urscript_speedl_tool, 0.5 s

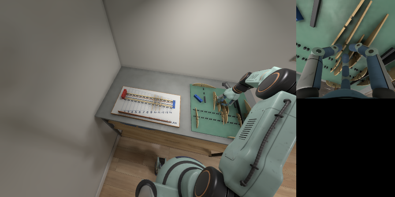R 588 679 408, -5 100 1, 98 5 -21, 20, tips 0 -18 147, 16 9 147, -16 9 147. Base. Camera 737, 0 84 54, 100 0 0

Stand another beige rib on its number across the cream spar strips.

speedl(in_tool([0.000, 0.002, 0.036, 0.00, 0.00, 0.00]), a=5)
rq_move(220)
set_thumb([0.000, 0.000, 0.000])
set_index([0.000, 0.000, 0.000])
set_middle([0.000, 0.000, 0.000])
set_base([0.000, 0.000, 0.000])
